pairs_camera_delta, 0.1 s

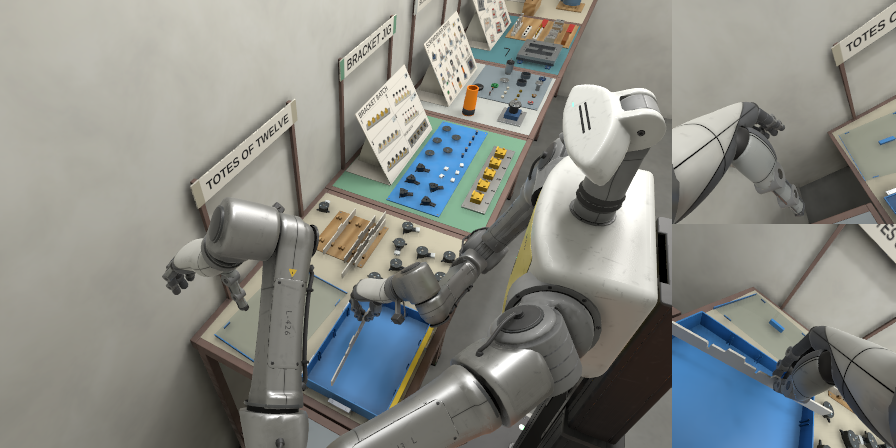R 74 239 1227, -4 69 73, -87 -38 31, 0, tips 17 42 134, 26 57 135, 7 59 135, -11 45 63. L -209 113 812, 3 71 70, 91 27 -32, 104, tips 9 10 133, 25 -112 135, 6 -113 135, -11 -113 131. Base. Camera 1133, -3 -71 -70

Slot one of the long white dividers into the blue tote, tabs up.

R: position x=+1 y=+4 z=+5 rotation rx=+0.3 ry=+2.2 rz=+1.0 thumb thumb_x=+2 thumb_y=+6 thumb_z=-2 index index_x=-1 index_y=-4 index_z=-1 middle middle_x=+0 middle_y=-1 middle_z=-1 ring ring_x=+0 ring_y=+0 ring_z=+0 | L: position x=+0 y=+0 z=+0 rotation rx=-0.1 ry=+0.0 rz=+0.0 | base forward=+0 left=+0 turn_left=+0.0
